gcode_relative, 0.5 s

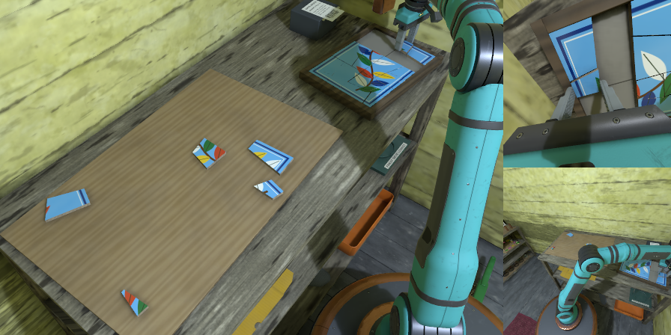R 590 -617 39, 0 0 -100, 8 100 0, 47. Camera 51 563 856, 47 -46 -76, -70 -72 0

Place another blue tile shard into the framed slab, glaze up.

G91 G1 X0.0 Y-0.3 Z-0.6 A0.0 B0.0 C0.0 S62.2
